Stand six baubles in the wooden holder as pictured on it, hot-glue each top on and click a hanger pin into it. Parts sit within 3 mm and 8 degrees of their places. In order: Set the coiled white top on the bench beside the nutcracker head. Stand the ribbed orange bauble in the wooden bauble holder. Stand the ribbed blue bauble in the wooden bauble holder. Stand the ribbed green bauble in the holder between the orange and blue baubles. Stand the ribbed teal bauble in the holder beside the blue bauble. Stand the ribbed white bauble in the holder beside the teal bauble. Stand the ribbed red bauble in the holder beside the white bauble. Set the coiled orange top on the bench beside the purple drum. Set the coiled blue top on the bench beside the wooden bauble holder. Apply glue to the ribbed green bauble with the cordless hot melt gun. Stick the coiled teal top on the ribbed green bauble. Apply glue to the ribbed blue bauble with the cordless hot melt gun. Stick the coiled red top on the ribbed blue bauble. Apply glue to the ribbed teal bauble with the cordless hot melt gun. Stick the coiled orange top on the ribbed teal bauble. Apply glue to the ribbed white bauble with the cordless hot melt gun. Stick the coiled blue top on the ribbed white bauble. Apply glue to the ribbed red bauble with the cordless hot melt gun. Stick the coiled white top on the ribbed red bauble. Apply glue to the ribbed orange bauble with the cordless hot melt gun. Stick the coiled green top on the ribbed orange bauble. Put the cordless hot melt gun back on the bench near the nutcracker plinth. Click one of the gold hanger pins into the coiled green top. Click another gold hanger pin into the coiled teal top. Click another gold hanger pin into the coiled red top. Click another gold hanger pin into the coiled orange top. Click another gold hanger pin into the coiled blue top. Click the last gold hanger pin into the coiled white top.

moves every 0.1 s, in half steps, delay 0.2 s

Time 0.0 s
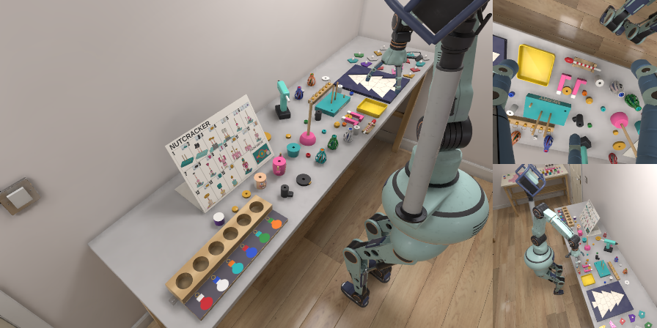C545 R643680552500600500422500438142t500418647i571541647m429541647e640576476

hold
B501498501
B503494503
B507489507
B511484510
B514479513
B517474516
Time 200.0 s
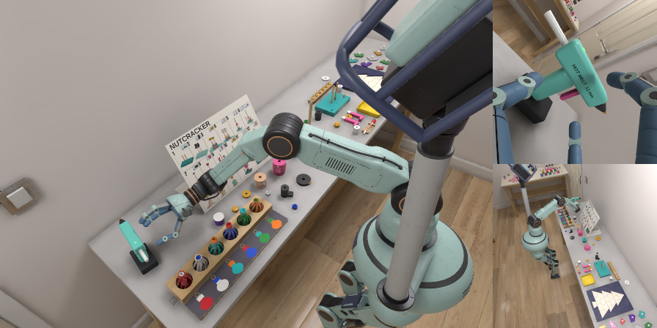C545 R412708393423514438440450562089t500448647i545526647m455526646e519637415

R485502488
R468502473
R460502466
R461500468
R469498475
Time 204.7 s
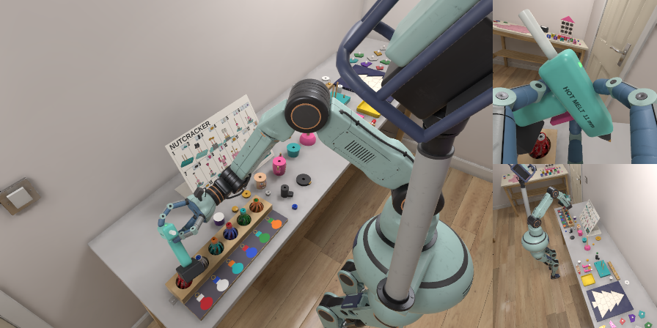C545 R440684371429509430436533569059t500462646i529517646m466521646e532608407

R570528475466498473500
R545540484470498477500
R521544492482498487500i494494498m505494499
R506538499
R502524499497500499500
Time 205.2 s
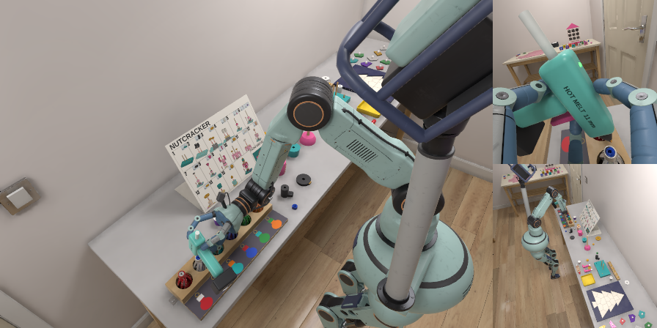C545 R458691365431504427448566554058t500463646i530517646m466521646e534606407

R500506500
hold
hold
Rt500508498i491493498m506492499
Rt500514496i483489494m515487496
Rt500519494i477485490m521484493
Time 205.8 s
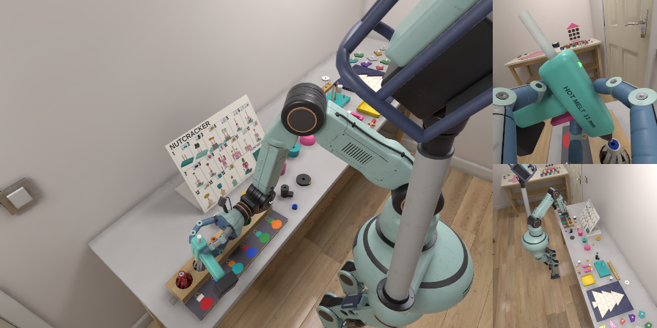C545 R458695365431503427448567553059t500463646i530517646m466521646e530611407

Ri477485489m520485492
Rt500518494i477484489m517488493
Ri477483489m516490494
Rt500515495i482485492m513493496
R500496500t500512497i486487494m509496498
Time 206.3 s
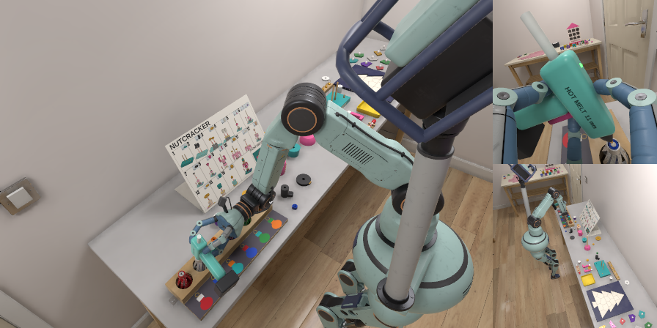C545 R458695365431503427448567553052t500465646i529517646m470516645e530611407

R500490500t500509498i489488496m505497499
R498472501503500501500t500507498i491490496m503498499
R488454504508500507500t501506498i492491497m502498499
R460452514519500515500t501506498i493493497m502497499
R430464525530500523500t500505499m502496500
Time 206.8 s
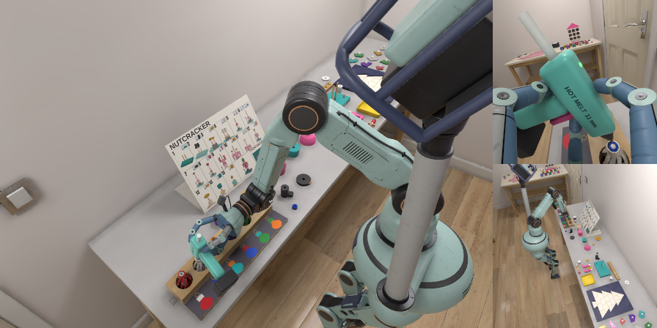C545 R458692365431504427447566553056t500464646i530517647m469520646e532608407

R411480532534500527500i494494498m502496500
R405490533536500531500i494495498
R402496532538500530500t500505499m503495499
R405500533538500530500
R405504533538500530500m503495499
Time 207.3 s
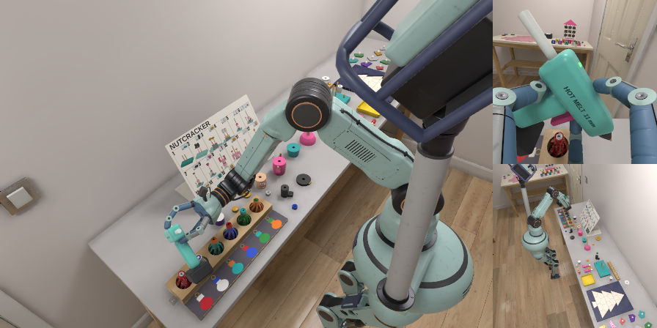C545 R439684371431508428435537567059t500463646i530516646m466521647e532608407

R403508534538502530500
R405514533536502531500i495496499
R410524530536500531500t500505499
R429548523538502530500m504497499
R450568516538502530500
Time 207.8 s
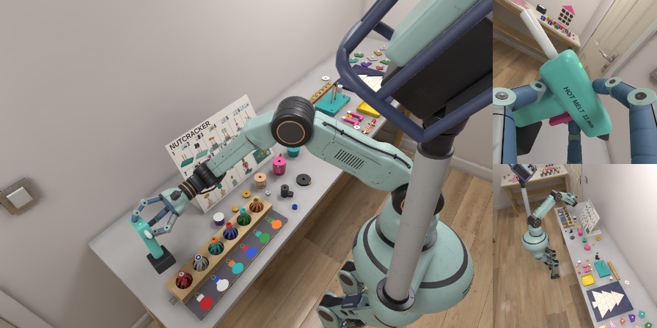C545 R415686379429512431430496572059t500462646i529516646m464520646e523623409

R477574507531502525500
R493572504524500521500
R500554500514500511500
R502540499
R502520499501502502500i498497499m507498499
